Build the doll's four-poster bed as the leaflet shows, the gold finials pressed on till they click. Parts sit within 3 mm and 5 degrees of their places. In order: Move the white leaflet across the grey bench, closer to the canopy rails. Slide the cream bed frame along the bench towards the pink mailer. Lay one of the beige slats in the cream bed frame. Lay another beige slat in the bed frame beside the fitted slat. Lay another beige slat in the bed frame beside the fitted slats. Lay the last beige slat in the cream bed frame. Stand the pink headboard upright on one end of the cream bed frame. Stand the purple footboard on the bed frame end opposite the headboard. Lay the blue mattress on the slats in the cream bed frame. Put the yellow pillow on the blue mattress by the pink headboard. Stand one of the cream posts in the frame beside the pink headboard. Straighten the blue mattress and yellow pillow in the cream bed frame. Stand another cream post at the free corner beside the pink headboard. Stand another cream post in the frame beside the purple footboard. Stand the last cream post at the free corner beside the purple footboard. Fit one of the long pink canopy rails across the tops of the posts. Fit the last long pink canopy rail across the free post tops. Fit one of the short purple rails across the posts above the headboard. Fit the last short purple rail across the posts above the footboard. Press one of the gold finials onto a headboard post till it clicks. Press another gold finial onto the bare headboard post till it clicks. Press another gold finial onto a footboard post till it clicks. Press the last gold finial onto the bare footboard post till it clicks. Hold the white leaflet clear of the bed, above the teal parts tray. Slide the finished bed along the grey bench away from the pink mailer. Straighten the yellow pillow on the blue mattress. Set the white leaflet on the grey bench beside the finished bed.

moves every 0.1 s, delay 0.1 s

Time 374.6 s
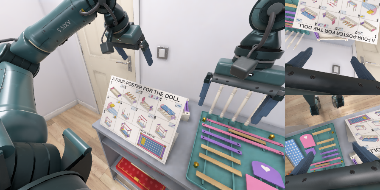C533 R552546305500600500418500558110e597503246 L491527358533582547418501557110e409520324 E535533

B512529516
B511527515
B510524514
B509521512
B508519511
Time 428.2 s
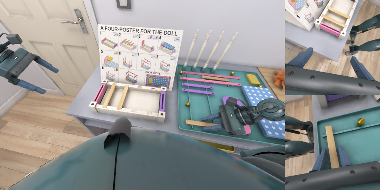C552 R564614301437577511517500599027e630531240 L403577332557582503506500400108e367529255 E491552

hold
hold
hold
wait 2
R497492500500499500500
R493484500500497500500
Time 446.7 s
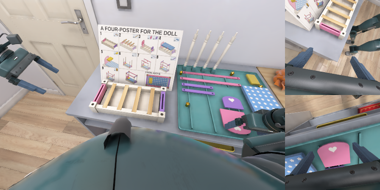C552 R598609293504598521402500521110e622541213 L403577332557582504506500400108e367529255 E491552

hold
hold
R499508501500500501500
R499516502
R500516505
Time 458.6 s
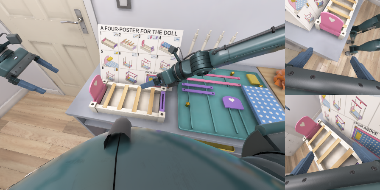C552 R506586339431567527561533572110e600506301 L403577332557582504506500400108e367529255 E491552

R513501499496502497500e509499492
R514501499496503497500
R514501500496503498500
R520502500495504496500e518511487
R534503499491507493500e528521478
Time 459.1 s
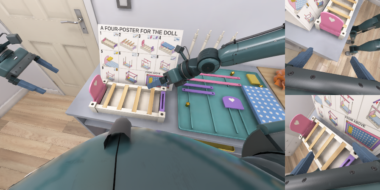C552 R514587338436573525566536566110e607508296 L403577332557582503506500400108e367529255 E491552

R545504498488509492500e533528471
R550505498487510491500e527528472
R551507497486510490500e522526474
R550507497486511490500e517523477
R551508498487511490500e514520479
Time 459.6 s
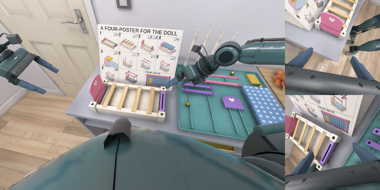C552 R536589337450585517580537548110e619520284 L403577332557582503506500400108e367529255 E491552

R551508498487510490500e509516485
R551509497487510490500e506507487
R551510497487511490500e504503491
R550510498487511490500
R550510497486510489500
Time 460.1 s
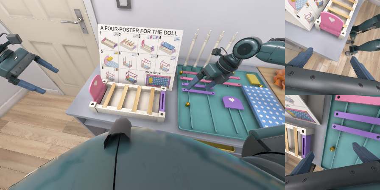C552 R565594335469595502593530521110e625527274 L403577332557582503506500400108e367529255 E491552

R550510497486510489497
R550510497487510490500
R550510497487510490500
R550510496487510489500
R548511496487510489500
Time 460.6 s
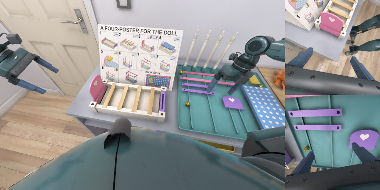C552 R589599334483597484599517500107e625528275 L403577332557582504506500400108e367529255 E491552

R545512497488509490500
R537513497490507492500
R522516498494504495500
R509515500498502498500
R502509501
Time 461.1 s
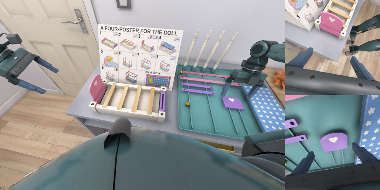C552 R610606332494594466599500483107e622529281 L403577332557582503506500400108e367529255 E491552

hold
R500500500
hold
R501502499
R501508497e502505498
R501512495e503507497
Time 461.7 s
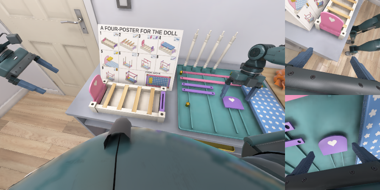C552 R610608332494594466599500483107e622529281 L403577332557582503506500400108e367529255 E491552

R501513496e501506500
R501511498e498503501
R500510500e498502502
R500508500
R500505500
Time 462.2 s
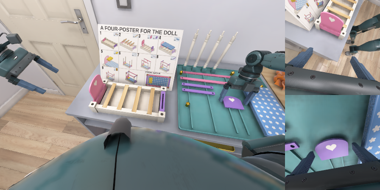C552 R611614330494594466599500483107e622531281 L403577332557582503506500400108e367529255 E491552

hold
hold
R500500500500500500460
R500500500500500500460
R500500500500500500460
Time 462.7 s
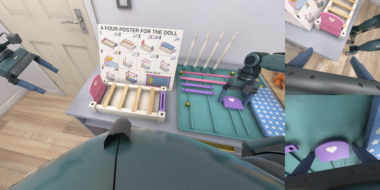C552 R611615330494594466599500483101e622532281 L403577332557582503506500400108e367529255 E491552

R500500500500500500460
R500500500500500500460
R500500500500500500490
R500500500500500500490
R500500500500500500490
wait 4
R500492500
R499483500
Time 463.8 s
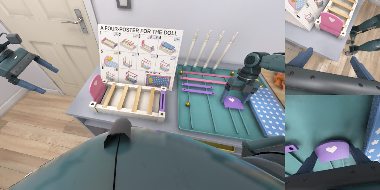C552 R611614330494594466599500483087e622532281 L403577332557582503506500400108e367529255 E491552

R494479500502499501500
R488479500503497503500
R478482500506495505500
R468486500509493507500
R461489499510491508500
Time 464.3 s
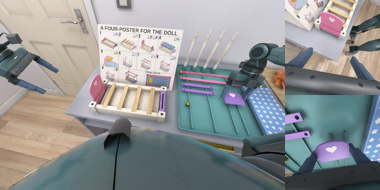C552 R604605330491596473599506489087e624530276 L403577332557582503506500400108e367529255 E491552

R458490499511490508500
R457490499511490508500
R458489499512490509500
R460490500511491509500
R465491500509492507500
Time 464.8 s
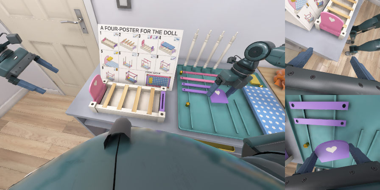C552 R582599330480598491597521510087e626531270 L403577332557582503506500400108e367529255 E491552

R473493500507494505500
R482495499505496504500
R491498499
R497500500501499501500
hold
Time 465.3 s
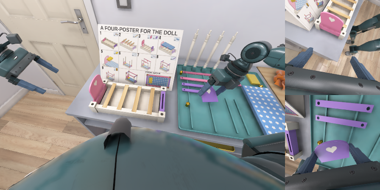C552 R571597329474596498594526520087e627531269 L403577332557582503506500400108e367529255 E491552

hold
R502501506503501499500
R503503513507502498500
R504504522512504497500
R504504528516504497500
